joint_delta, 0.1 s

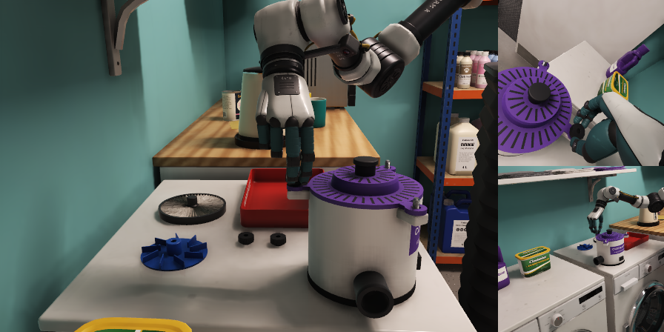R joints 29 39 82 52 -80 -26, 537 -445 170, -1 -1 -100, 93 38 -1, 21, tips 14 28 124, 24 63 125, 6 65 124, -10 42 56, -22 42 51. Torso joints 460. Base. Camera 1108 -275 354, -88 -38 -28, -38 92 -3

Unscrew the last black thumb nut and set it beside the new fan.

R609489343595393194485t501513497i499493498m500495498r500501499l500500500 B500500500
